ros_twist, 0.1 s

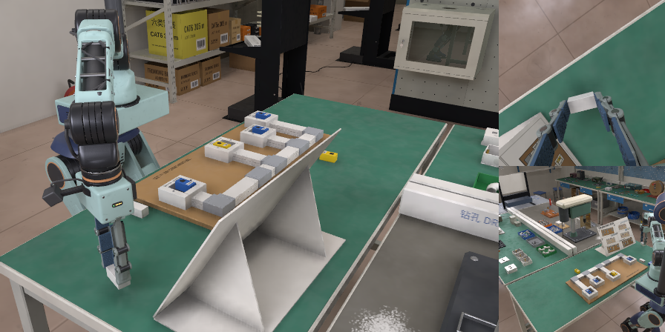R 518 -479 68, 0 0 -100, -95 31 0, 48. Base. Camera 1078 -928 613, -46 76 -45, 85 53 2

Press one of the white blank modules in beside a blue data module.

twist: {linear: {x: -0.057, y: 0.177, z: 0.156}, angular: {x: -0.02, y: -0.02, z: 0.35}}
gripper: {position: 0.037}
cmd_vel: {linear: {x: 0.000, y: 0.000}, angular: {z: 0.00}}
